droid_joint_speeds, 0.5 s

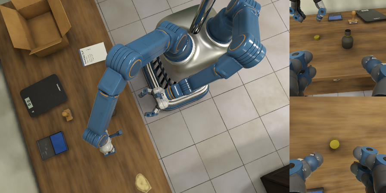R joints 56 27 2 83 -6 49 -50, 343 -614 888, 15 1 -99, 99 -5 15, 44, tips 0 -34 116, 15 33 117, -15 33 117. L joints -46 65 9 111 141 40 -95, 244 -378 890, -3 -93 -37, -100 3 -2, 75, tips 0 49 116, 15 -48 117, -15 -48 117. Torso joints 113. Camera 381 -444 1955, -16 7 -98, 38 93 0

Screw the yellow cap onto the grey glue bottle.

[-0.07, 0.34, -0.02, -0.31, -0.30, 0.15, -0.33, 0.62, 0.000, 0.000, 0.000, 0.000, 0.000, 0.000, 0.000, 0.000, 0.000, -0.17, 0.63, 0.08, -0.54, 0.14, 0.33, -0.12, 0.35, 0.000, 0.000, 0.000, 0.000, 0.000, 0.000, 0.000, 0.000, 0.000, 0.000]
